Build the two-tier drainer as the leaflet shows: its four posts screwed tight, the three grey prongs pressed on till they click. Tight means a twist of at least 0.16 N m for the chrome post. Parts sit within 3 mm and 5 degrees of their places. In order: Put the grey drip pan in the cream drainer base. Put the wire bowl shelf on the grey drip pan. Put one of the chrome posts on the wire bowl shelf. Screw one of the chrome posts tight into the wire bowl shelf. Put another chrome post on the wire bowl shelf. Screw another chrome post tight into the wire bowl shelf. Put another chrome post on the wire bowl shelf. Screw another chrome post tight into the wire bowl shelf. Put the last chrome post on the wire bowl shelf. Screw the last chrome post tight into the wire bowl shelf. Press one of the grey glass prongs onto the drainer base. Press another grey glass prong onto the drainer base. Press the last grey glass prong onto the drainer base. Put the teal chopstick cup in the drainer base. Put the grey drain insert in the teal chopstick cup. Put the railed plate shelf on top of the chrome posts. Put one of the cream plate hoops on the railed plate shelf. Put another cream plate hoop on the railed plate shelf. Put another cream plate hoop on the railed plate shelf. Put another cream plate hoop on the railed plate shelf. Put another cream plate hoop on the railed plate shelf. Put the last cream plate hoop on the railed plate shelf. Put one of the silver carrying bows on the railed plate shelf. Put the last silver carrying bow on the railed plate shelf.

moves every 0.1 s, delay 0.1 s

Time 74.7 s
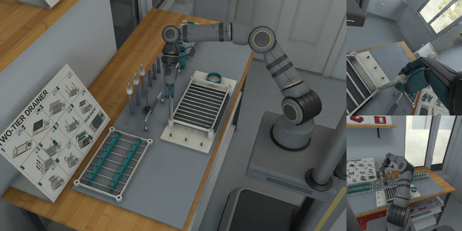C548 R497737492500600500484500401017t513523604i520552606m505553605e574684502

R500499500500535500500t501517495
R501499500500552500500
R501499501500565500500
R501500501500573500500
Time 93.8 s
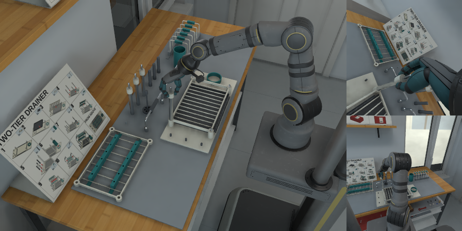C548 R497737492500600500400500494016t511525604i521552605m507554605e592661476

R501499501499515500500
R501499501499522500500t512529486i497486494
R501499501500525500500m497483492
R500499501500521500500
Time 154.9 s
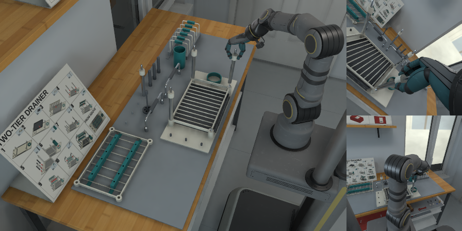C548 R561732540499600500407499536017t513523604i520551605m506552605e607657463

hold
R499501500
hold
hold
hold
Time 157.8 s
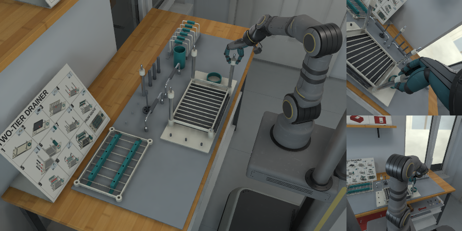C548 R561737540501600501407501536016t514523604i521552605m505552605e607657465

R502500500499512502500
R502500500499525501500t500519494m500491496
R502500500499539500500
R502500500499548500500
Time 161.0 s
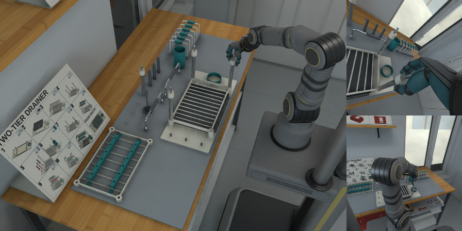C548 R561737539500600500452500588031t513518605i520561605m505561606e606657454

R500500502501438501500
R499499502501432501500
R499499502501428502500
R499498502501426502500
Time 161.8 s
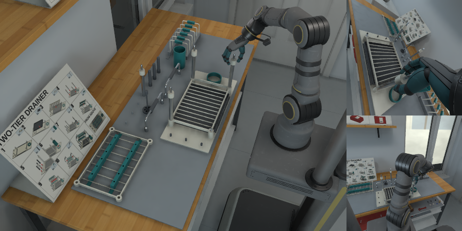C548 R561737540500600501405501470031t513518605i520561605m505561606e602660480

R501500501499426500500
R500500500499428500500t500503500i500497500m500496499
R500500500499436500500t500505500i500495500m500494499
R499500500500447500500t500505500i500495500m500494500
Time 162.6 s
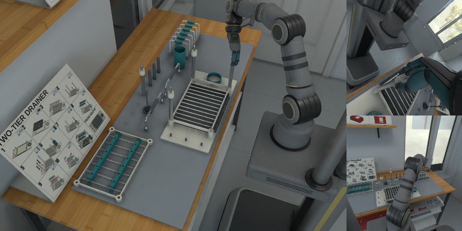C548 R561737540499600500495500400020t513523605i520555605m505555606e593671499

Rt500510497i499497498m500495498
Rt501517495i499494498m500492497
Rt501514496
hold
R500499500500502500500
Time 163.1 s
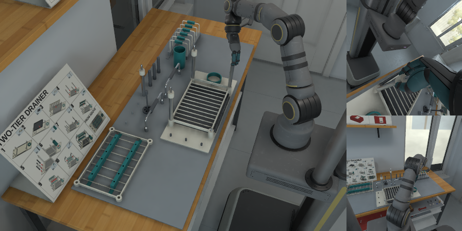C548 R561737540499600500500500400017t513524604i520553605m505554605e592671499

R500499500500513500500
R500499500500526500500
R500499500500543500500
R500499500500557500500
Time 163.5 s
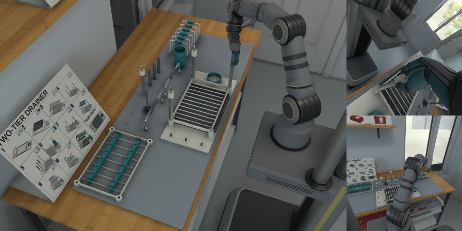C548 R561737540499600500486500401017t513524604i520553605m505554605e593671498

R500499501500567500500
R500499500500572500500t501514496i499494498
R500499501500574500500t501516495i499493498m500491497
R500499501500575500500t502518494i499492497
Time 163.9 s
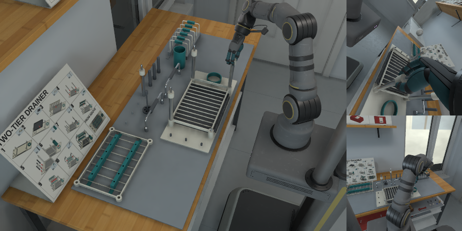C548 R561737540500600501428501431017t513524604i520553605m505554605e598665491

R500499501500575501500t502519494m499490496
R500499501500575501500
R500499501500575501500
R501499501500574501500
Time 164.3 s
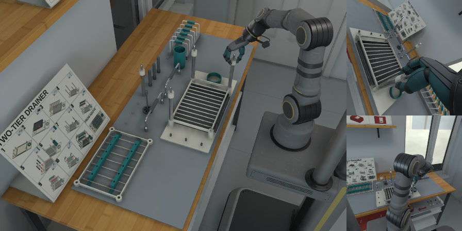C548 R561737540501600500400501502016t513525604i521553605m505554605e604659475

R501499501500570501500
R501499501501565501500
R500499501501558501500
R500499502501553501500
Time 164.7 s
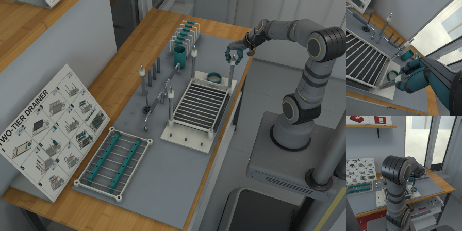C548 R561737540501600499427501568016t513526604i521554605m505555605e609657460

R500499502501549501500t501516494i497490497m500489496
R500499502501549500500e469504479
R500499501501553500500
R501499501500560500500
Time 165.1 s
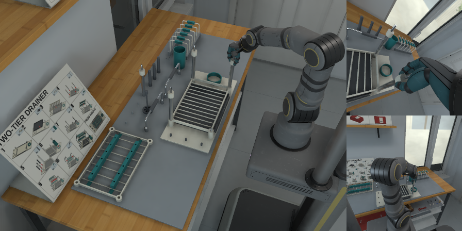C548 R561737540500600499464501593017t514525604i520554605m505555605e604658452

R501499502501566500500e448512495
R501498502501571499500
R501498502501574499500e435522509
R501499501500573499500t500514496i499493498m500493497
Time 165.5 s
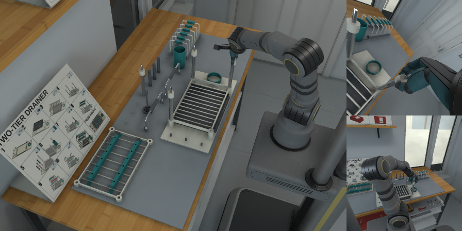C548 R561737540499600500536500593017t514524604i520553605m505554605e590661449

R501500500500565500500t500505499i500498499m500498499
R501500500499554500500t500501500i500502500m500501500
R500500499499536500500t500500499i500503500m500502500
R500500500499518500500t501500499i500503500m500503500
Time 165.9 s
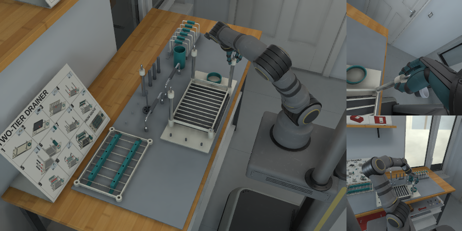C548 R561737540500600501586499551020t513521605i520554605m505554605e571669453

R499500500499497501500t501500499i500503500m500503500
R500499501500478501500t501497500i500505500m500506500
R500498501500458501500t500496500
R500498500500443500500t499497500
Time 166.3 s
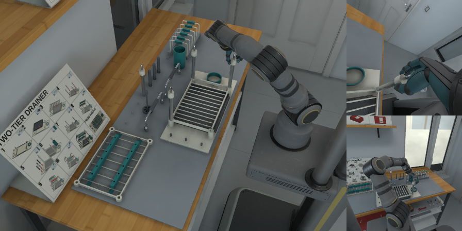C548 R561737540500600500585500553027t514520604i520559605m505559605e569671455

R500499500500433500500t499499500m500501500
R499502499500429500500
R499504499500428500500
R499505499500431499500
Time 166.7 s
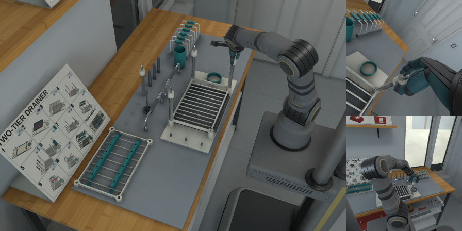C548 R561736540499600500542500591031t513518604i520560605m505561605e587662450

R499503500501437499500
R500502501501444499500
R501501502501449500500
R501501502501452500500
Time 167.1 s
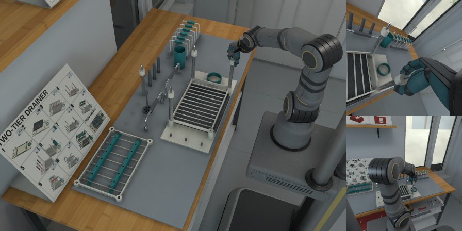C548 R561737539500600500469500595030t513518604i520560605m505561605e603658451

R501501502501450500500
R500501502501445500500
R500500502501438500500
R499499502501432501500
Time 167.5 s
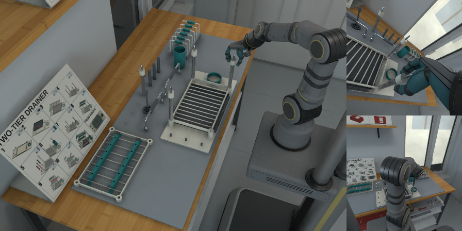C548 R561737539501600499431501572030t513518604i520560605m505561605e610657458

R499498502501428501500
R499498502501425502500
R500499502500425502500
R500499501500425501500e477518557
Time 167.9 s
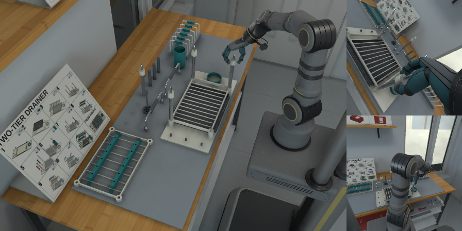C548 R561737540501600500400501499030t513518604i520560605m505561605e605658472

R500500501499425501500
R501500501499425500500
R501500501499426500500
R501500500499428500500t500502500i500499500m500497500
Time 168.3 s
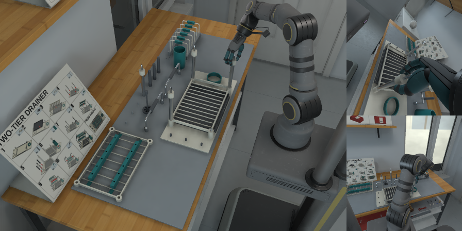C548 R561737540500600501430500429030t513518604i520560605m505561605e598664488

R500500500499436500500t500505500i500496500m500495500
R499500500500447500500m500495500
R499500500500465500500t500504500i500496500m500495500
Rt500503500i500497500m500495500
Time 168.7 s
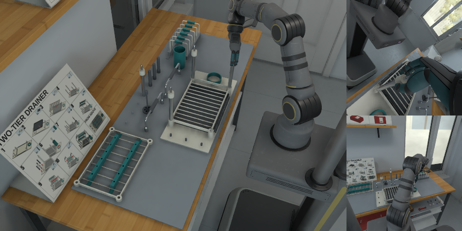C548 R561737540499600500488500401022t513522604i520557605m505556605e592670497

R500500500t500501501i500496501m500499500
Rt500499500
Ri500495500
Rt500508498i500497498m500495498
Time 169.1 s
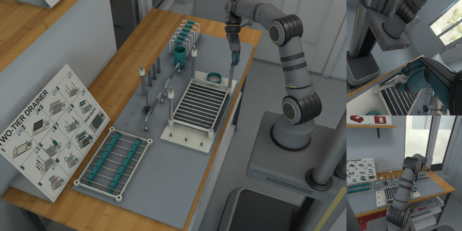C548 R561737540500600500500500400021t513521605i520554606m505555606e590671498

Rt501514497i499495498m500492498
Rt501515496i499494497m500492497
R500499501500502500500i499494498
R500499500500512500500
R500499500500525500500
R500499500500542500500m499492497
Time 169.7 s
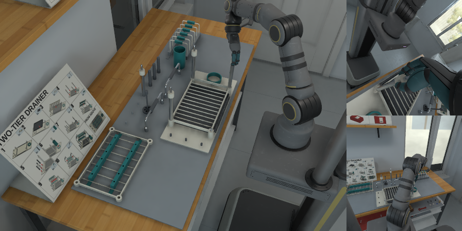C548 R561737540500600500497500400017t513524604i520553605m506554605e591671498

R500500500500557500500
R500499501500567500500i499494498
R500499501499572500500t501515495i499493498m500491496
R500499501499574501500t501517495i498492498m500490496
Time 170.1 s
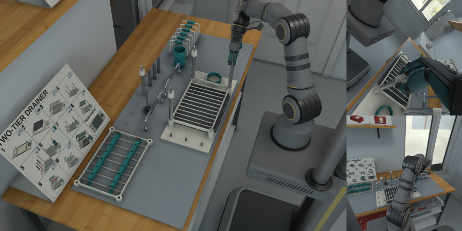C548 R561737540500600501450501414017t513524604i520553605m505554605e595667493

R500499501499574501500t501518494i498491497m499489496
R500499501500575501500
R500499501500574500500
R500499501500575500500
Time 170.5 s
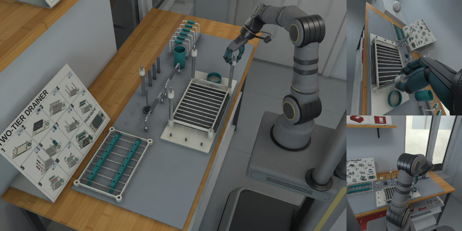C548 R561737540500600500404500473017t513524604i520553605m505554605e602660480

R501499501500574500500
R501499501500570501500
R501499501501564501500
R501499501502557501500
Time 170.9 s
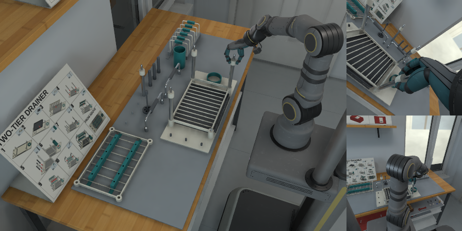C548 R561737540501600499412502548016t513525604i520553605m505554606e608657463

R501499501502551501500
R501499501501548501500
R501499501501548500500
R501499501500553500500e467504486
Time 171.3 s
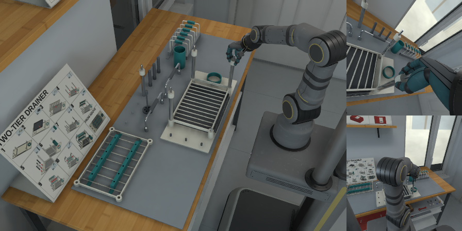C548 R561737540500600499452500588016t514525604i520554605m505554606e608657455

R501499501500558499500
R501499502501555499500
R501499501501548499500
R501499501501540499500
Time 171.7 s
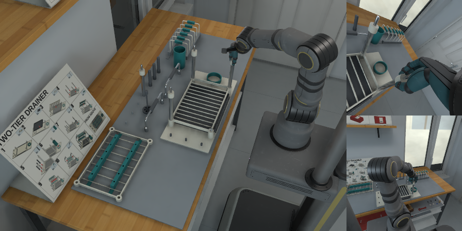C548 R561737540499600499498501600016t514525604i520554605m505554606e599658452

R502500500500536499500
R501499500499534499500e531497565
R501497501500535500500
R501498501501536500500t499516494m500489495e539510586
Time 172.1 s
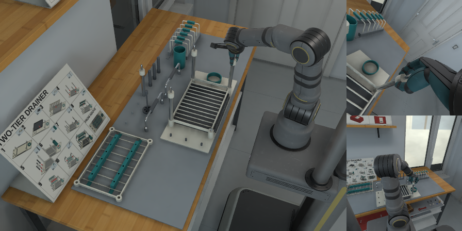C548 R561737540500600499544501590016t514525604i520554605m505554606e598658460

R501498501501537499500
R501499501501538499500t499509497i499494498m500494497
R501499501500540499500t500501500i500499500m500499500
R501499500500536499500t501500500i500502500m500501500
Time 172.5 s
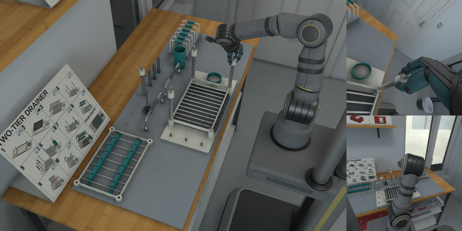C548 R561737540499600500574501567017t514524604i520553605m505554605e607661483

Rt501500500i500503500m500502500
R500500500499508499500t501500500i500503500m500502500
R500500501500488499500t501499500i500503500m500503500
R500500501500473500500t500496500i500504500m500506500
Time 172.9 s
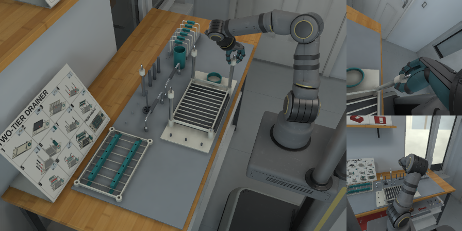C548 R561737540500600500590500543022t514522605i520556605m505556606e604664492

R500499500500462500500t499495500i500504500m500505500e508483460
R500499499500457500500
R500500499499456499500t499499500
R500502499500458499500e464491410
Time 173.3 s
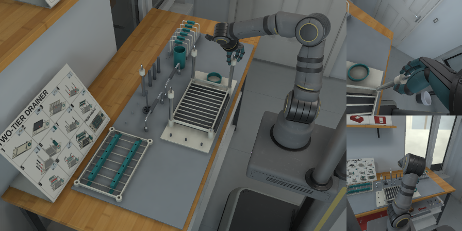C548 R561737540499600500573501569031t514517605i520560605m505561606e606660482

R500502500500461499500
R499500502501462500500
R499497503502461501500
R500497503501453501500
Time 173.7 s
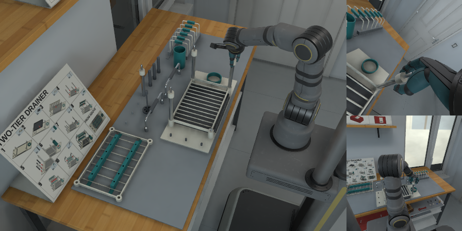C548 R561738539500600498538501593031t513518605i520561605m505561606e598658458

R500498502501446501500
R500498502501444500500
R500499502502447500500
R501499502502451500500
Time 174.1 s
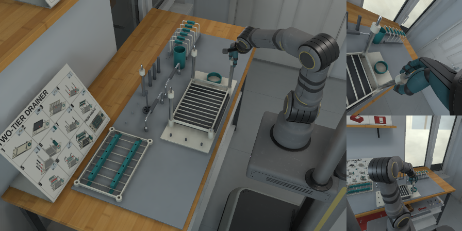C548 R561737539500600499487501599031t513518605i520561605m505561606e602658452

R501500502501452500500
R501501502501450500500
R501501502500446500500
R500500502501439500500
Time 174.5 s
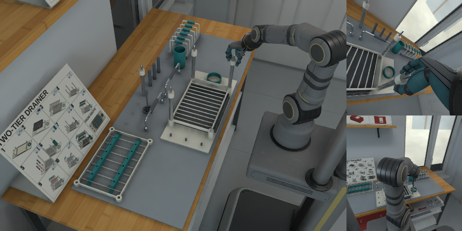C548 R561737539500600499440501580031t513518605i520561605m505561606e610657456

R499499502501433501500
R499498502501428502500
R499499502501426502500
R499499502500425502500
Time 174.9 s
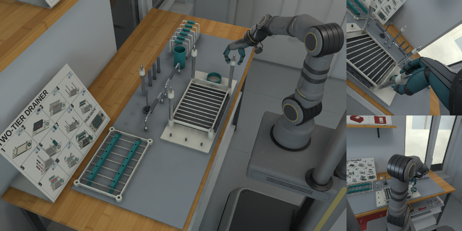C548 R561737539501600499407502537031t513518605i520561605m505561606e607657468

R500500501500425501500
R500500501500425501500e475522553
R500501500499425500500
R500500500499426500500
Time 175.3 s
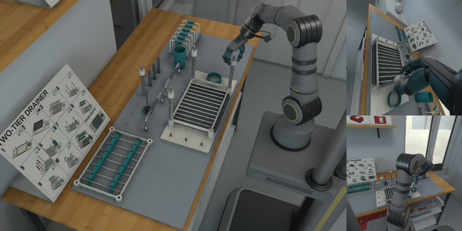C548 R561737540500600501408501461031t513518605i520561605m505561606e598662484

R500500500499428500500t500503500i500498500m500496500
R500500501499436500500t500506500i500495500m500494500
R500500501499447500500m500494500
R500500501500465500500t500505500i500495500m500494499
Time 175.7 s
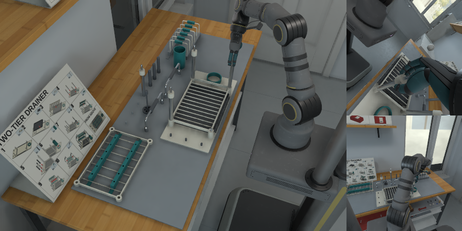C548 R561737540500600501469500405026t513520605i520559605m505558606e592669495

Rt500504500i500495500m500494499
R500500500500492500500t499499500i500495500m501499499
Rt499503499i499499500m500498499
Rt500511497i499497499m500495498
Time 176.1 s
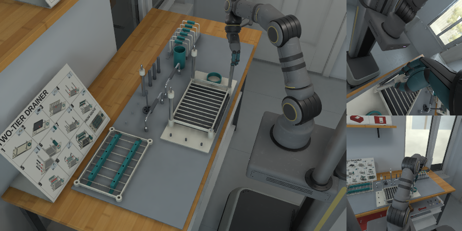C548 R561737540499600500498500400019t514523605i521554606m505555606e589671497

Rt501518495i499494498m500491497
Rt501514496i499494498m500493497
Ri499494498m500492497
R500499500500502500500
R500499500500512500500
R500499500500525500500
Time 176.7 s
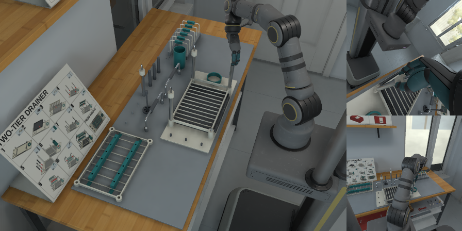C548 R561737540499600500500500400017t513525604i520554605m505554605e589671497

R500499500500543500500
R500499500500557500500
R500499500500567500500t501515495i499493498m499491497
R500499500500572500500t502517494m499490496
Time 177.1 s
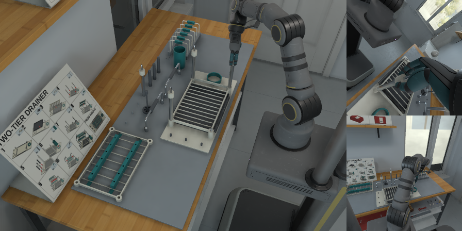C548 R561737540500600501466500406017t513525604i520554605m506555605e592669495

R500499500499574500500t502519494i498492498
R500499501499574501500i498492497
R500499501499574501500
R500499501500574501500i499491497
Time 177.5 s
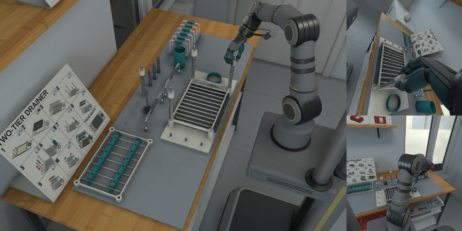C548 R561737540501600500411501455016t514525604i520554605m505554605e599662483

R500499501500575500500
R500499501500574500500
R500499501500571500500
R500499501501566501500
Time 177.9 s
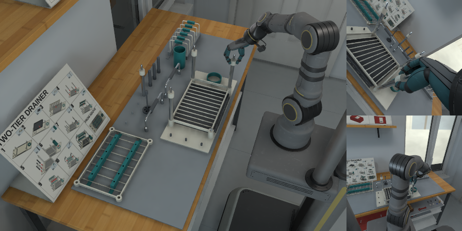C548 R561737540501600499405501531016t514525604i521554605m505555605e607657467

R500499501502558501500
R500499502502552501500
R500499502502549501500
R500499502501549500500t500517494i498490497m500489496
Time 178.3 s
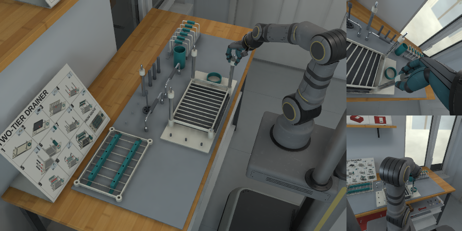C548 R561737539500600499443501582016t514526604i521554605m505555605e610657456

R500499502501553500500e471502489
R500500502500560500500t499514495i498491497m500490496
R500500501500566500500t499516494
R501500501501571499500t500517494i498490497m500489496
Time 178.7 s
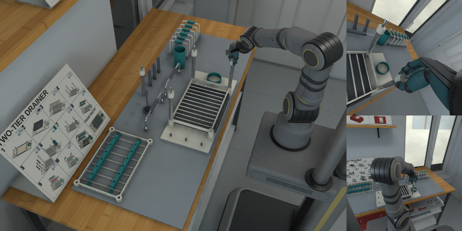C548 R561737539500600499492501600016t514526604i521554605m505555605e602658453

R501498501502573500500
R501497502503573500500t500513496i499493498m500492497
R501498502503566500500t499504499i499497499m500497499
R501499501502555499500t499500500i500501500m499500500
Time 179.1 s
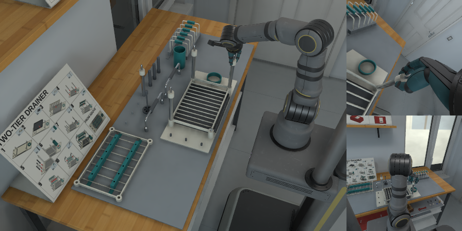C548 R561737540499600498561502580017t514525604i521554605m506555605e603658473

R501499500501537498500t500500499i500502500m499502500
R501500500500519499500t501500499i500503500m500502500
R500500500500497499500t501500500i500503500m500503500
R500500501500478500500t501496500i500505500m500505500
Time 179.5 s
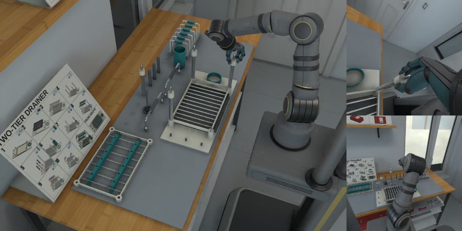C548 R561737540500600500590500543022t513522604i521556605m505556605e603664490

R500499500500459500500t500496500
R500500499499445500500t500496500
R500502498499437499500t499499500i499501500
R500502499500433499500
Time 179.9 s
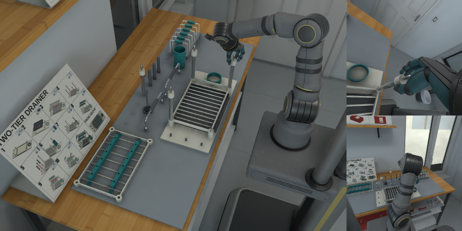C548 R561737540499600500578501563029t513518604i521560605m505560606e604660479

R500500501501432499500
R500497503502433501500
R500495504503437502500
R500496503503442502500
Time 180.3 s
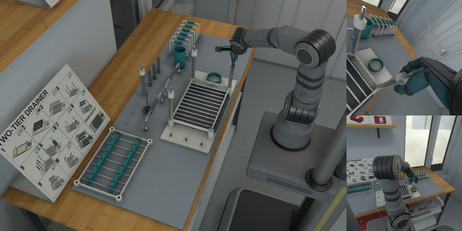C548 R561738539501600497511503599031t513518605i520561605m505561606e600658454

R500497503503448502500
R500499503502451501500
R500500502501451500500
R501501502501448500500
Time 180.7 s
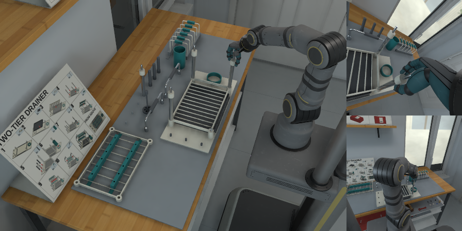C548 R561737539500600499455500589031t513518605i520561605m505561606e608657454

R500500502501442500500
R500500502501435501500
R499499502501430501500
R499498502501427502500
